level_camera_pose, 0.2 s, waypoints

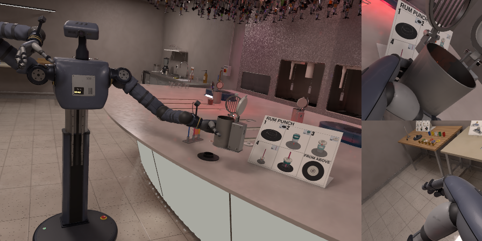R -573 99 1206, 71 57 -42, -55 7 -83, 96, tips 15 -12 123, 21 106 124, 4 106 125, -13 107 122, -28 104 102. L 265 379 1410, 67 33 -67, -72 4 -70, 80, tips 18 8 124, 20 -87 125, 3 -88 126, -13 -89 122, -29 -88 110. Base. Camera 584, 2 23 97, 100 -10 0
R357525551571557458445507417096t500500500i500500500m500500500r500500500l500500500 L566595603567533433428504430080t500500500i500500500m500500500r500500500l500500500 B500500500

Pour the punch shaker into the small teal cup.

R356524553571556458445507417096 L566594604567532433428504430065t501455501i500534494m501522496r501505500l500499500 B514500491
